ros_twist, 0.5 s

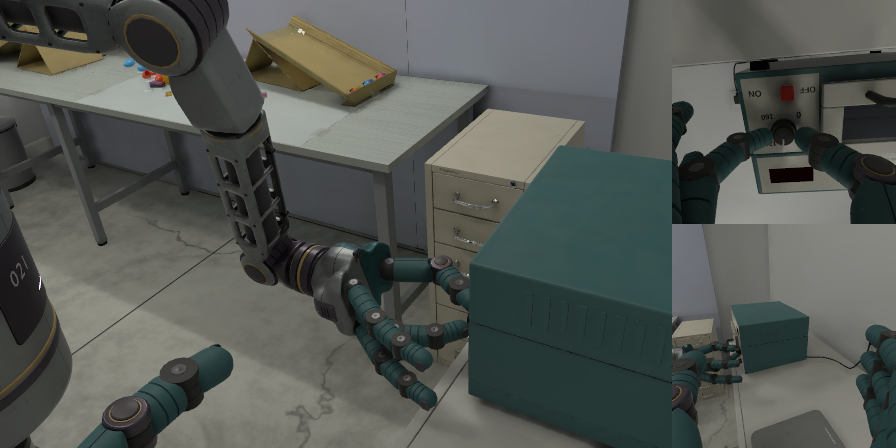R 506 -512 313, 91 41 -7, 41 -91 1, 202, tips 0 -119 232, 37 116 235, 0 116 235, -37 116 235. L 769 -151 98, 72 -69 1, 69 72 8, 27, tips 0 29 231, 37 -126 232, 0 -27 234, -37 -126 232. Camera 539 -815 677, 9 85 -51, 98 -17 -11

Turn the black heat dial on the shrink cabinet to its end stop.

right_twist: {linear: {x: 0.000, y: 0.000, z: 0.000}, angular: {x: 0.00, y: 0.00, z: 0.00}}
right_gripper: {position: 0.202}
right_thumb: {thumb_x: 0.000, thumb_y: 0.000, thumb_z: 0.000}
right_index: {index_x: 0.000, index_y: 0.000, index_z: 0.000}
right_middle: {middle_x: 0.000, middle_y: 0.000, middle_z: 0.000}
right_ring: {ring_x: 0.000, ring_y: 0.000, ring_z: 0.000}
left_twist: {linear: {x: -0.004, y: 0.004, z: 0.000}, angular: {x: -1.16, y: 1.12, z: -0.02}}
left_gripper: {position: 0.039}
left_thumb: {thumb_x: 0.000, thumb_y: 0.010, thumb_z: 0.002}
left_index: {index_x: 0.000, index_y: -0.070, index_z: -0.045}
left_middle: {middle_x: 0.000, middle_y: -0.006, middle_z: 0.000}
left_ring: {ring_x: 0.000, ring_y: -0.070, ring_z: -0.045}
